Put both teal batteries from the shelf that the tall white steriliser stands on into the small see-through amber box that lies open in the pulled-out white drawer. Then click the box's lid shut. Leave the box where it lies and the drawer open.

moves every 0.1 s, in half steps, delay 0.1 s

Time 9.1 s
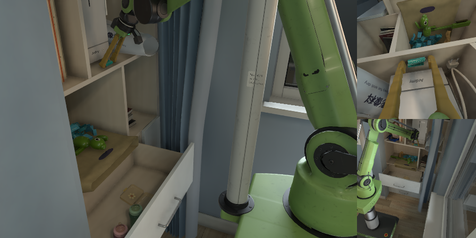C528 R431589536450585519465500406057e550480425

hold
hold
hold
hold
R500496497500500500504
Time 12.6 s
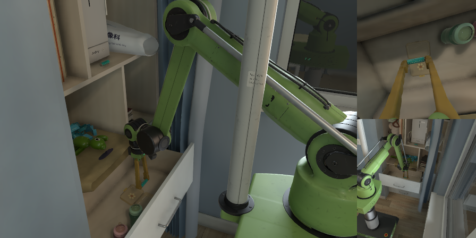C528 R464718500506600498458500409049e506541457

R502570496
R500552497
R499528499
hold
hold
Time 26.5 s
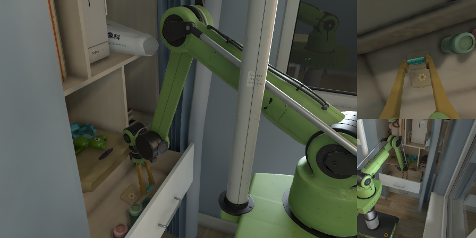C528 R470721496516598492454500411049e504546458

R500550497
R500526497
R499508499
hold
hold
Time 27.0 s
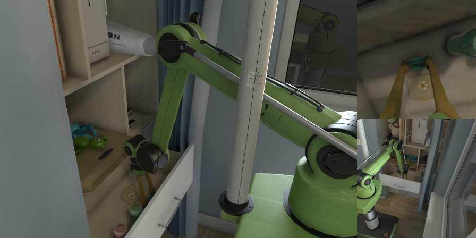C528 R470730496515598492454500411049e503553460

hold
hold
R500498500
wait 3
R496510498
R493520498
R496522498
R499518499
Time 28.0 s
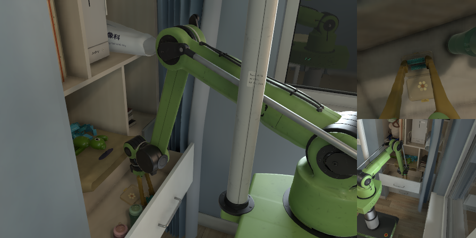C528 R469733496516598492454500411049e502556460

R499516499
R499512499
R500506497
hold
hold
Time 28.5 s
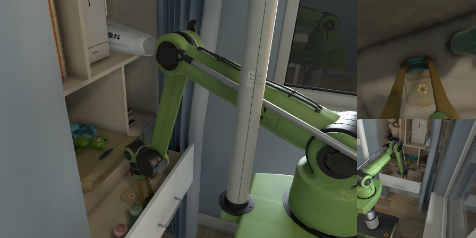C528 R469736496515598492454500411049e501559460

hold
hold
R499498499500500500510
R499498499500500500505
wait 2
R500490500
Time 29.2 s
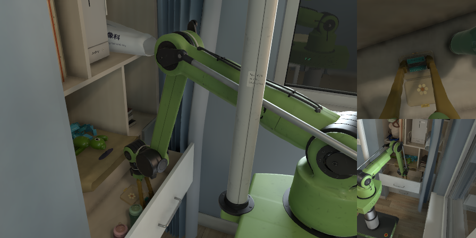C528 R469736496515598492454500411054e501559460

R500472500
R494458500501500501460
R486452505504500507460
R471456513509500516460
R457468522515500524460
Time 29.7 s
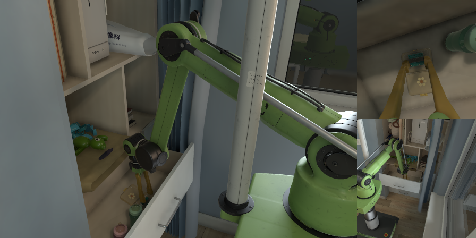C528 R466726497510599495454500411034e503549459

R447478525516500529466
R446482527516500532500
R444486528518500533500
R440494530518500533500
R438502531518500533500
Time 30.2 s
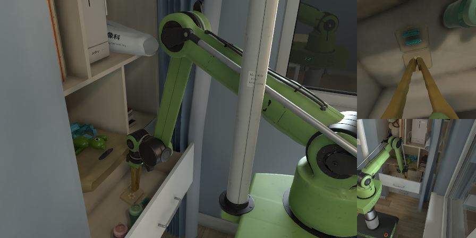C528 R451722505482598510454500411000e505545458

R438508531516500532500
R447512528515500527500
R457510522512500522500
R473506512508500514500
R487502504
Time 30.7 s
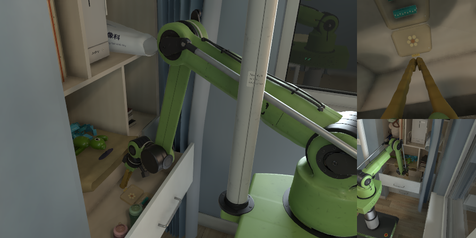C528 R439724511462590520454500411000e503551460

hold
hold
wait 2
R500510500499500499500
R500522500497500497500
R496528501
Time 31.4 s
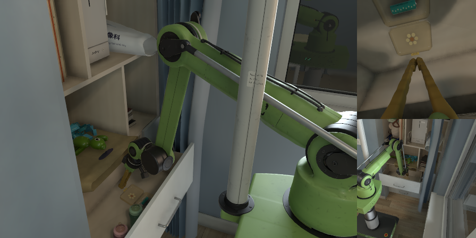C528 R439725512461590520454500411000e503553460

R493524501
R496516501
R500510500
R507504496499500496500
R512502492497500494500
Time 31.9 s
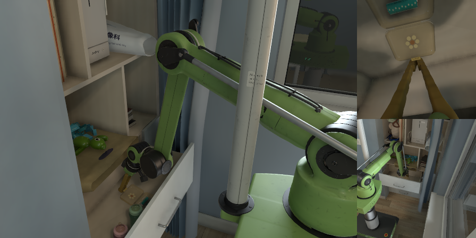C528 R438731512462591519454500411000e502558461

R512494492
R510486493500500497500
R507480493499500496500
R507476493
R510470493497500494500
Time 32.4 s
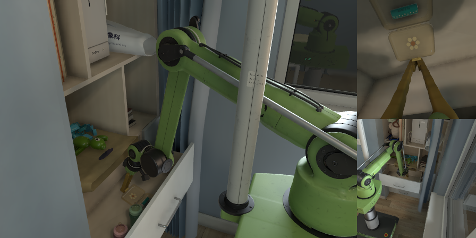C528 R441729511465592518454500411000e503555460

R514466492497500494500
R519466488496500493500
R523466486496500493500
R526466484496500493500
R530466482496500493500
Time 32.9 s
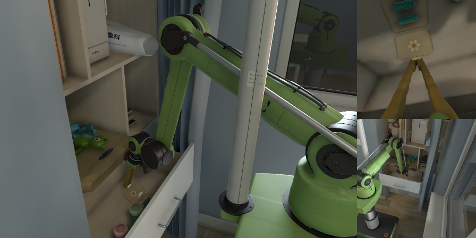C528 R445721508470594515454500411000e505546459

R536470480495500489500
R537476478493500484500
R539482477492500483500
R543488476491500481500
R546496473491502481500
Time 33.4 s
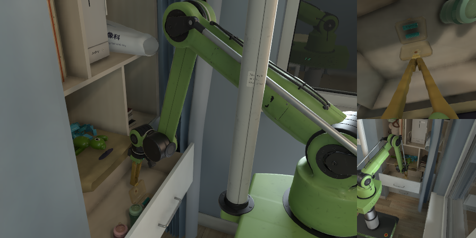C528 R456714503482598509454500411000e508536456

R547504472491502481500
R547514472489500480500
R546524473488500478500
R543532476487500474500
R539532477484500471500
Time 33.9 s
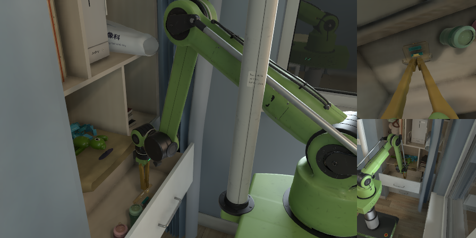C528 R469717496500600500453500412000e507539457

R533530480482500470500
R530524482485500473500
R517514489492500483500
R506504494
hold
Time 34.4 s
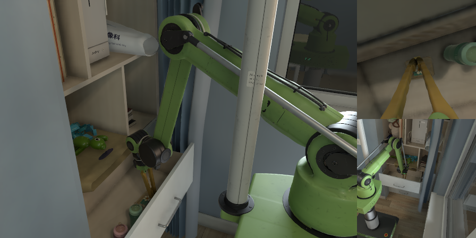C528 R476723492521597489453500412000e504547458

hold
hold
R499500499
R499504501500500497500
R499508501497498494500
R497510503497498494500
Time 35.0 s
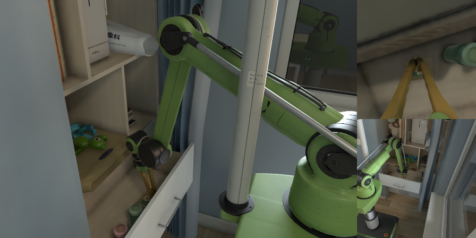C528 R476724492522597489454500411000e504548459

R499508501499500496500
R499508499
R499508499
R499508499
R499508499
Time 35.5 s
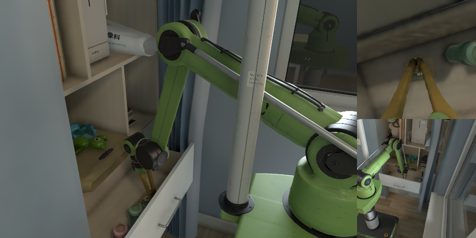C528 R476726493525596488454500411000e503551459

R499508499
R499508499
R499510499
R499512499
R499516499
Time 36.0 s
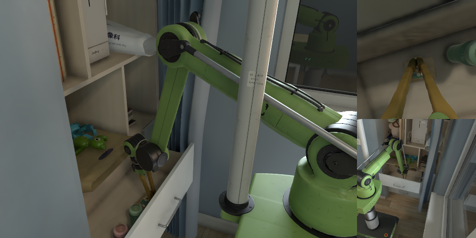C528 R476728493525596488454500411000e502553459

R499518499
R500518500
R500516500
R499510499
R499506499500500500500
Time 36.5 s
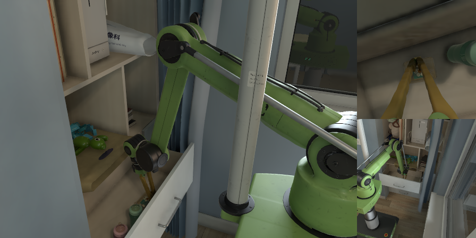C528 R476728493525596487454500411000e502553460

R499502499
R500496500
R500492500
R499488499
R499486499
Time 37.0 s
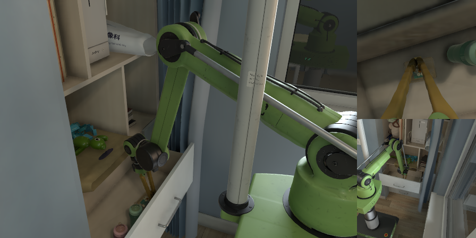C528 R476727493525596487454500411000e503552459

R499488499
R500492497
R500496497
hold
hold
R493476501503500506500
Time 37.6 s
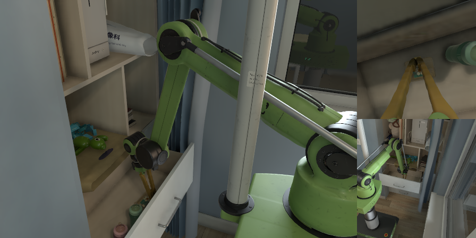C528 R476725493525596487454500411000e503550459

R486452505507500513540
R481430507509500519540
R479422509511500520540
R477410511512500522540
R478402512514500523540
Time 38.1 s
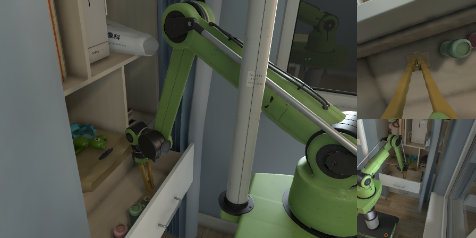C528 R471710495511599494454500411009e510531454

R480398514513500526540
R483396514513500526540
R484398515514500523540
R484402512512500522540
R486412511512500522540
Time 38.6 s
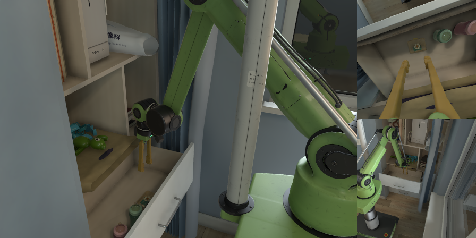C528 R467683499490599505454500411053e524506444

R487422510509500519538
R488436508508500514500
R491452508508500512500
R496474501504500507500
R499490499
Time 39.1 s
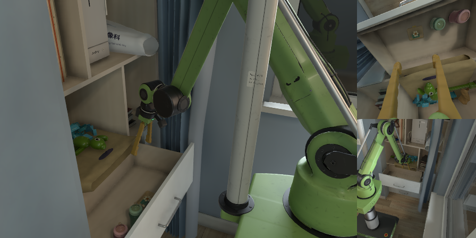C528 R464666501477597512454500411094e532496438

hold
R499500499
hold
hold
hold
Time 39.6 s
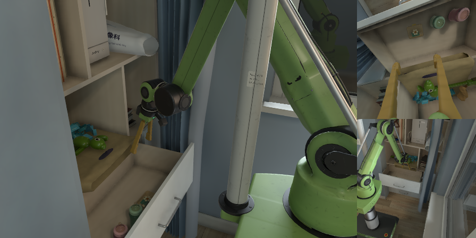C528 R464665502476596512454500411096e533496438

R497500497
hold
hold
hold
hold
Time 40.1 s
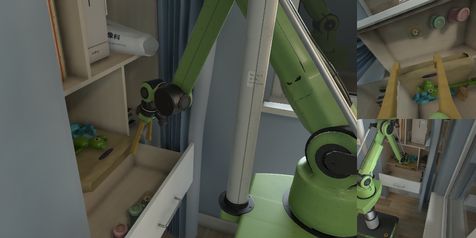C528 R464665502476596512454500411096e532496438

hold
hold
hold
hold
hold
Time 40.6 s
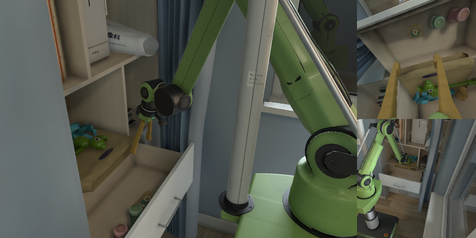C528 R464665502476596512454500411096e532496438

done
